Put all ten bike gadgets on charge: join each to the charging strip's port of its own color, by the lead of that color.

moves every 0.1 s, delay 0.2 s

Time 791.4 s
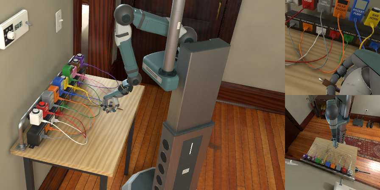C533 R485782625494590456408513537000t517535606i519555608m507545563e498647633

R486482509498512497500
R481476517497516497500
R480475523496518496500
R481476529496519496500
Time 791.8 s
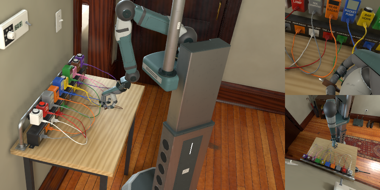C533 R481777630493589454412516545000t517535606i519555608m507545563e499641638

R483479533496520496500
R487483537496521496500
R490488540496521496500t501505498i501495497
R492491541496521497500t501506498i501494497
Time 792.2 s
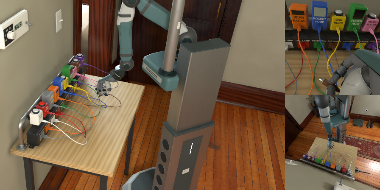C533 R472767645485586451428525565000t517535606i519555608m507545563e505628650

R493492542496521497500t501507497i501493496
R493494543496520497500t502508496i502492495
R490496544496520497500t502509496i502491495
R488499544496519497500t502510495i502490494
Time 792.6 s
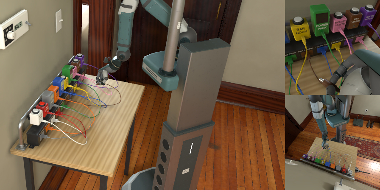C533 R468763664475583450451534581000t517535606i519555608m507545563e510623663

R485502544496518498500
R484505543496517498500t502511495i502489493
R482506543496517498500t502510496i502490494
R482509542496516498500t502511495i502490494
